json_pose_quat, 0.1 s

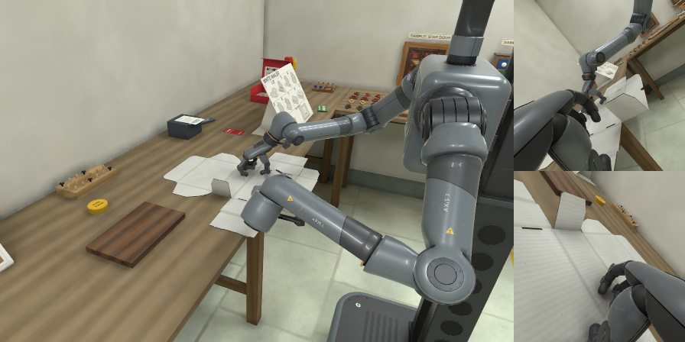R 600 -76 782, 1 1 -100, 89 46 1, 27, tips 17 16 107, 27 76 109, 6 44 75, -13 40 67. L 439 210 842, 15 -42 -89, -30 84 -45, 30, tips 17 -14 108, 27 -78 109, 6 -44 75, -13 -40 67. Base. Camera 181 955 1395, 32 -82 -47, -93 -38 2
{"right": {"position": [0.600, -0.076, 0.782], "rotation": [0.002, 0.521, 0.854, 0.007], "gripper": 0.027, "thumb": [0.017, 0.016, 0.107], "index": [0.027, 0.076, 0.109], "middle": [0.006, 0.044, 0.075], "ring": [-0.013, 0.040, 0.067]}, "left": {"position": [0.439, 0.210, 0.842], "rotation": [0.039, -0.166, 0.959, -0.228], "gripper": 0.030, "thumb": [0.017, -0.014, 0.108], "index": [0.027, -0.078, 0.109], "middle": [0.006, -0.044, 0.075], "ring": [-0.013, -0.040, 0.067]}, "base": [0.000, 0.000, 0.000]}

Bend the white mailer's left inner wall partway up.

{"right": {"position": [0.598, -0.077, 0.767], "rotation": [0.001, 0.522, 0.853, 0.004], "gripper": 0.029, "thumb": [0.019, 0.013, 0.107], "index": [0.027, 0.075, 0.109], "middle": [0.006, 0.044, 0.074], "ring": [-0.013, 0.040, 0.066]}, "left": {"position": [0.446, 0.226, 0.826], "rotation": [0.060, -0.229, 0.941, -0.241], "thumb": [0.017, -0.015, 0.107]}}
